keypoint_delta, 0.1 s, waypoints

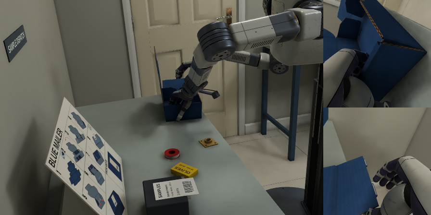R 62 585 1741, -44 87 -24, -84 -30 46, 48, tips 14 14 124, 21 77 125, 4 78 125, -12 78 122, -27 80 109. L 15 620 1372, -46 89 -3, 3 -2 -100, 58, tips 15 -11 125, 21 -85 125, 4 -83 125, -13 -83 122, -27 -86 109. Base. Camera 1440, -3 39 92, 100 9 0

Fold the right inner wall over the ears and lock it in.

R461468497563485463554513430t501502500i500500500m500499500r500500500l500501500 L501511500500498492501503501t499499500i504498501m500500500r500500500l499501500 B500500500
